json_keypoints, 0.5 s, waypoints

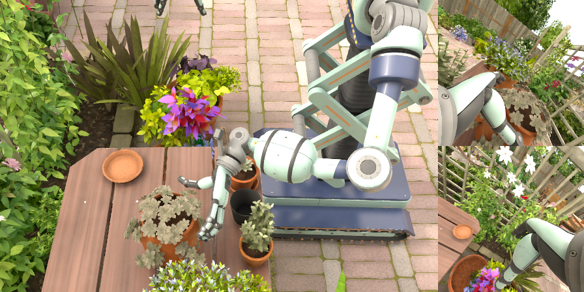R 585 93 1025, 0 0 -100, 100 0 0, 96, tips 15 -12 123, 21 106 124, 4 106 125, -13 107 122. L 546 566 795, 86 34 -38, 37 -93 0, 96, tips 15 36 106, 21 -130 107, 4 -131 108, -13 -131 104. Camera 446 1098 1738, 2 -61 -79, -100 -4 0
{"right": {"points": [584.9, 93.0, 1145.3, 526.8, 93.0, 1025.4, 642.8, 92.9, 1025.3], "thumb": [14.9, -12.0, 123.1], "index": [21.1, 105.6, 124.2], "middle": [3.9, 106.3, 125.3], "ring": [-12.6, 106.7, 121.6]}, "left": {"points": [443.5, 524.9, 841.3, 567.9, 512.3, 795.2, 524.9, 620.1, 795.7], "thumb": [15.1, 36.1, 106.0], "index": [21.2, -129.8, 106.9], "middle": [3.9, -130.5, 108.4], "ring": [-12.5, -130.6, 104.5]}}

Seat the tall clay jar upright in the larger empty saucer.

{"right": {"points": [584.8, 92.8, 1145.3, 526.8, 92.8, 1025.3, 642.8, 92.6, 1025.4]}, "left": {"points": [441.7, 520.0, 806.7, 573.3, 517.8, 786.2, 523.8, 622.1, 783.1], "thumb": [15.0, 36.0, 105.9], "index": [21.1, -129.7, 106.4], "middle": [4.0, -130.5, 108.3], "ring": [-12.4, -130.3, 104.6]}}
